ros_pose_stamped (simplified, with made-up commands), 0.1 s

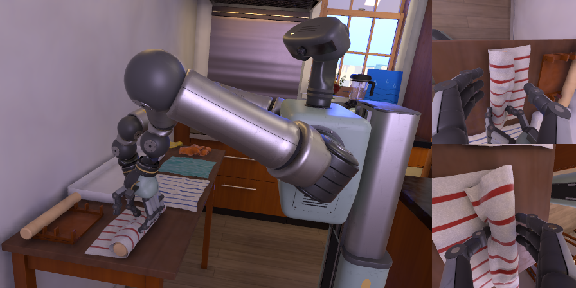R 521 -56 34, -38 4 -93, -92 9 38, 41, tips 0 -31 145, 23 28 147, 0 28 146, -23 29 147. L 521 80 96, 26 0 -96, 96 -9 26, 72, tips 0 45 145, 23 -44 146, 0 -44 147, -23 -44 147. Base. Camera 210 829 545, 12 -96 -27, -99 -14 8
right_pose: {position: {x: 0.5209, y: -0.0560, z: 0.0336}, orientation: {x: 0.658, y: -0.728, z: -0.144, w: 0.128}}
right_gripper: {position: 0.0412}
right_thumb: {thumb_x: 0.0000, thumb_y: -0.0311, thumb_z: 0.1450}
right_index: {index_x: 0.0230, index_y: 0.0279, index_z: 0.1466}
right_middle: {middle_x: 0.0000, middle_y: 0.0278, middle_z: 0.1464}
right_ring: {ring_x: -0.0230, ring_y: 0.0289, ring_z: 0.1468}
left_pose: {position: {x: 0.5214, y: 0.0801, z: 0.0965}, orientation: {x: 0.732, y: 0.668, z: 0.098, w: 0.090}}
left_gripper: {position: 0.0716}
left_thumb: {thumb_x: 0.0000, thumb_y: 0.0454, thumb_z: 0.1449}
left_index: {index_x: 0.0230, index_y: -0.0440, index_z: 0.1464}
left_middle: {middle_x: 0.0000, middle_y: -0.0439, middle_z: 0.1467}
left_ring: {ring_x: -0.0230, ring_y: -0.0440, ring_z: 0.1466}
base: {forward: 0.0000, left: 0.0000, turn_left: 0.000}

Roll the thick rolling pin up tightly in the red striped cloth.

right_pose: {position: {x: 0.5206, y: -0.0561, z: 0.0337}, orientation: {x: 0.660, y: -0.731, z: -0.129, w: 0.117}}
right_gripper: {position: 0.0264}
right_thumb: {thumb_x: 0.0000, thumb_y: -0.0231, thumb_z: 0.1430}
right_index: {index_x: 0.0230, index_y: 0.0259, index_z: 0.1456}
right_middle: {middle_x: 0.0000, middle_y: 0.0268, middle_z: 0.1454}
right_ring: {ring_x: -0.0230, ring_y: 0.0259, ring_z: 0.1458}
left_pose: {position: {x: 0.5261, y: 0.0785, z: 0.0936}, orientation: {x: 0.733, y: 0.669, z: 0.089, w: 0.086}}
left_gripper: {position: 0.0791}
left_thumb: {thumb_x: 0.0000, thumb_y: 0.0504, thumb_z: 0.1449}
left_index: {index_x: 0.0230, index_y: -0.0490, index_z: 0.1464}
left_middle: {middle_x: 0.0000, middle_y: -0.0489, middle_z: 0.1467}
left_ring: {ring_x: -0.0230, ring_y: -0.0490, ring_z: 0.1466}
base: {forward: 0.0000, left: 0.0001, turn_left: 0.000}
